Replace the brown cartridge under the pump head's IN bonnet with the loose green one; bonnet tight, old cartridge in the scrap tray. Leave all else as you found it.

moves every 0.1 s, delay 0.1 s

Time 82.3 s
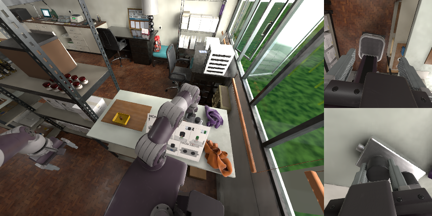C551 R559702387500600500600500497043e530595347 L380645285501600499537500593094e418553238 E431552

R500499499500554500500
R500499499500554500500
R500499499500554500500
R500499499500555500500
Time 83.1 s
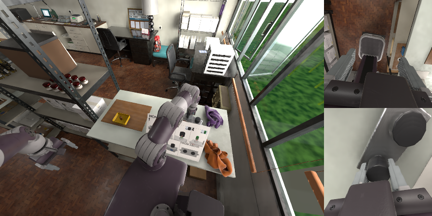C551 R559703387500600501490501401043e530596347 L380645285501600499537500593094e418553238 E431552

R500499499499554500500
R500499499499554500500
R500499499499554500500
R500499499499554500500
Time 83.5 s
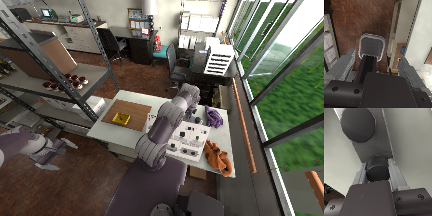C551 R559703387500600501427501432043e530596347 L380645285501600499537500593094e418553238 E431552

R500500499499555500500
R500500499500555500500
R500500499500550500500
R500500499500531500500
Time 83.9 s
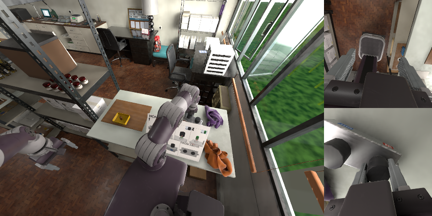C551 R559703387500600500401500516043e530596347 L380645285501600499537500593094e418553238 E431552

R500499499500511500500
hold
hold
R500499499500499500514
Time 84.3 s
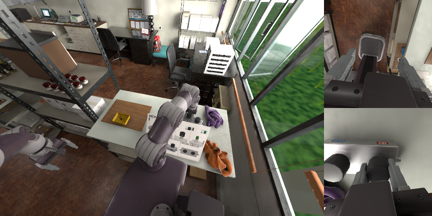C551 R559703387500600500406500534043e530596347 L380645285501600499537500593094e418553238 E431552

R500499499500495500512
R500499499500477501500
R499499499500458501500
R499499498500450500500
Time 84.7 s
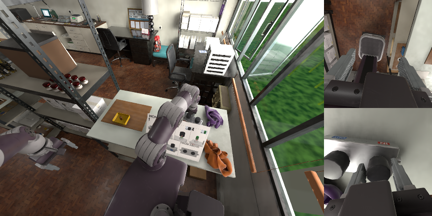C551 R559703387500600500401500511055e530596347 L380645285500600499537500593094e418553238 E431552

R500499498500449500500
R500499499500448500500e502499503 Le500501501
R500499499501448500500
R499499499501448501500
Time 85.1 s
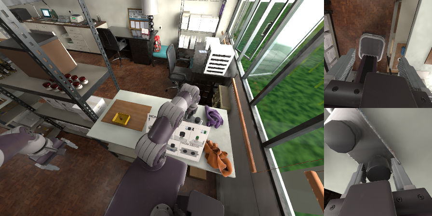C551 R559703387500600500422500438055e531595348 L380645285501600499537500593094e418553238 E431552

R500499499500449501500
R500499499500449500500
R500499499500448500500
R500499499500448500500
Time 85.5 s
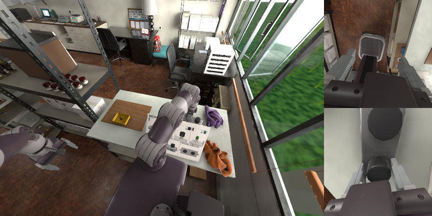C551 R559703387500600500488500401055e531595348 L380645285500600499537500593094e418553238 E431552

R500499499500448500500
R499499499501449501500
R500498499501449501500
R500498498500448500500
